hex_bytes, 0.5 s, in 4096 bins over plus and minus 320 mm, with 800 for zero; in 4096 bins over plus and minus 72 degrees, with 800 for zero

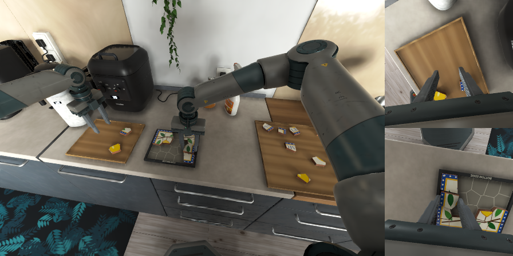R -13 551 405, 0 100 0, -99 0 15, 48. L -433 514 504, 0 100 0, 42 0 91, 56. Base. Head -6 46. Camera 586, 0 72 69, 100 0 0

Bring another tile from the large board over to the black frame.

7FC7EF815800800800B318008008008008008008F4800800800800800
